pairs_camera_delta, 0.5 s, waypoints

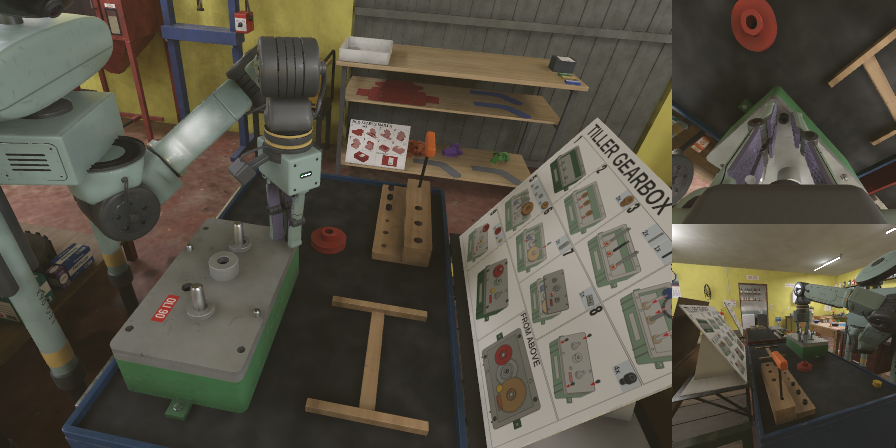R -73 11 624, -6 81 59, 61 50 -62, 19. Base. Camera 480, 6 -81 -58

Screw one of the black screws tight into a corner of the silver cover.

position x=+0 y=-1 z=+1 rotation rx=+4.0 ry=-56.5 rz=-40.2 | base forward=+0 left=+0 turn_left=+0.0
